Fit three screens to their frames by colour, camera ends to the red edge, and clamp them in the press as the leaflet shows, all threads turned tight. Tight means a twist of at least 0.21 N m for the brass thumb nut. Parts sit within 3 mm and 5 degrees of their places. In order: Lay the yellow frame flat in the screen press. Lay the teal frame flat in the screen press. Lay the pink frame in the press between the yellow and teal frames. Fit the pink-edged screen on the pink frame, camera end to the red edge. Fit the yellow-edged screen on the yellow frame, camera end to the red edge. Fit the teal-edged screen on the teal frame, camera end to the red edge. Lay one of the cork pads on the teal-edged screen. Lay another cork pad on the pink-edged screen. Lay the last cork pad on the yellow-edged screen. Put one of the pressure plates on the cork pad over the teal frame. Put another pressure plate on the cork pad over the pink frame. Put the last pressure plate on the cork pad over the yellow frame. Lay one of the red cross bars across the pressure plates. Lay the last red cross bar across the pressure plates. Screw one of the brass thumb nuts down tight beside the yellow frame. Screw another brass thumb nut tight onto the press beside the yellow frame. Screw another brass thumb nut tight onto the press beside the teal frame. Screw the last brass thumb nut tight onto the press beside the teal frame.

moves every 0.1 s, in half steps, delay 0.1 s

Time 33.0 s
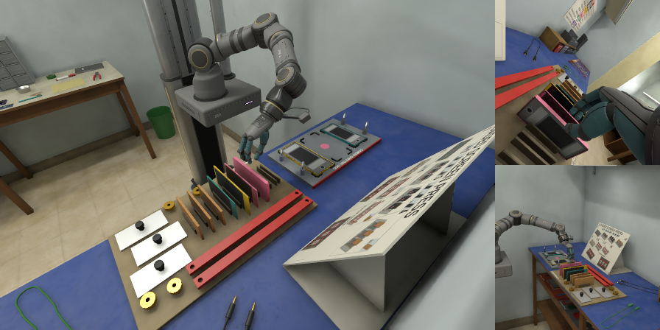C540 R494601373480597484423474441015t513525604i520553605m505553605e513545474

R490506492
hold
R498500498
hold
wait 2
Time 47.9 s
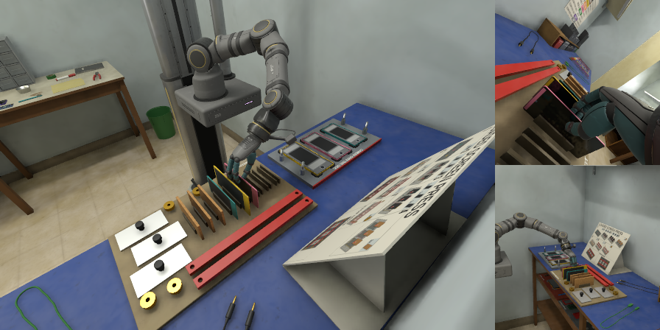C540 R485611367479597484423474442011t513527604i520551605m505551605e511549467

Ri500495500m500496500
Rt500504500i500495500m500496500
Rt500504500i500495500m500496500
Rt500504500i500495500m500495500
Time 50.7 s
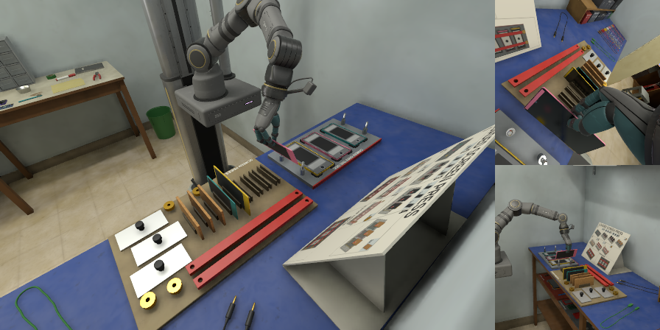C540 R512594385526595519424533444000t512534604i520544606m505545605e501525468

R566508543528500463500e494496492
R566510543528500463500e500504494
R566510545528500463500e506510494
R568512545528500461500e508514496
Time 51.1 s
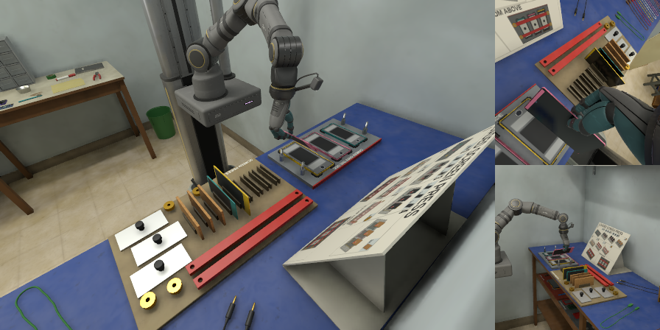C540 R525595393546582534434557451000t512534604i520544606m505545605e500525467

R568510545528500461500e512518495
R568512545530500463500e510518494
R568514545528502463500e512520493
R568530545526502465500e518530497
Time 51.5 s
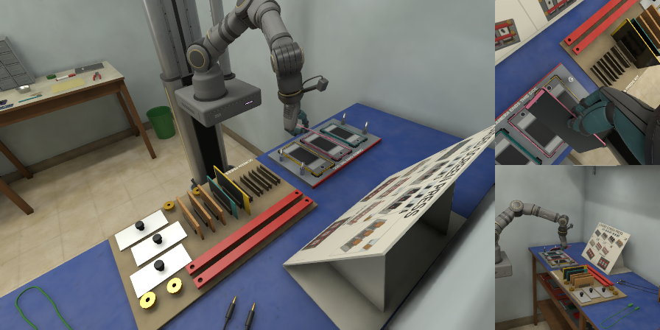C540 R537597402563562547450578463000t512534604i520544606m505545605e502528466

R568548545523502469500e524538501
R558562539515500479500e524540503
R545566532e524538505
R529554521e522536509
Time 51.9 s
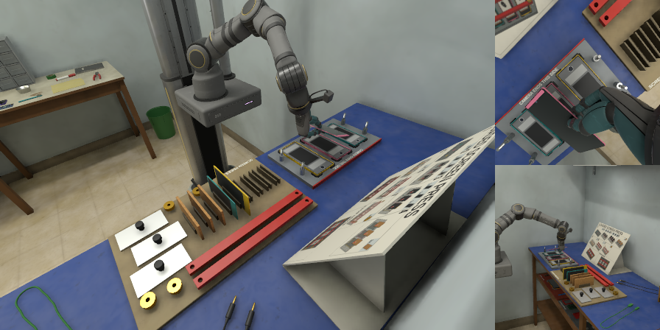C540 R548606409571548552461588472000t512534604i520544606m505545605e506535467

R519540513e518530509
R508522506e512520505
R504512502
R500506500
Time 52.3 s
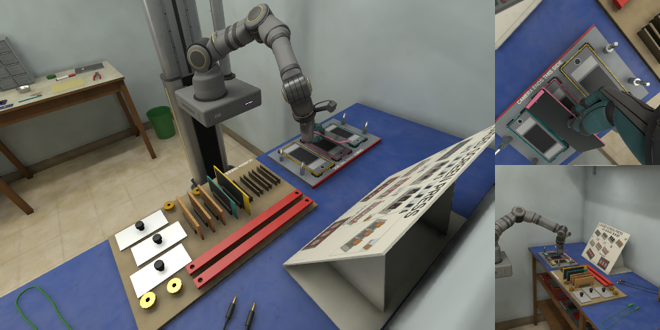C540 R551611411571547552461588472000t512534604i520544606m505545605e509539468

hold
hold
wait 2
R500506498500502506500
R500514498498504510500
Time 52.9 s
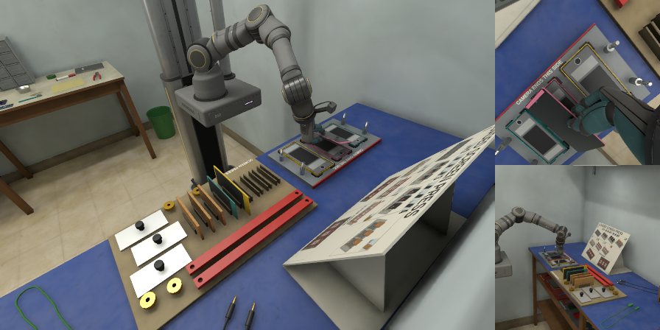C540 R551612411571548552461588472000t512534604i520544606m505545605e509539468

R500520498497504514500
R500522498497504512500
R500518500
R500516500
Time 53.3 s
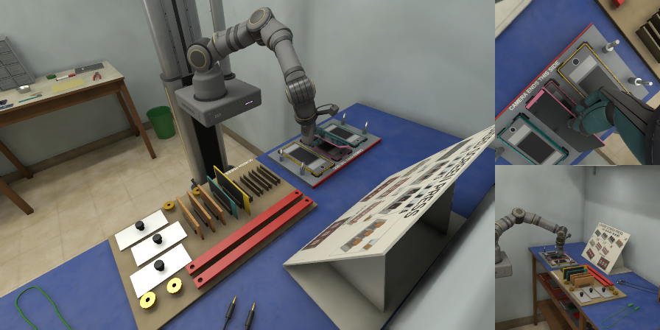C540 R551615411568554550454584472000t512534604i520544606m505545605e510542469

hold
hold
hold
Rt500496500i500499500m500499500
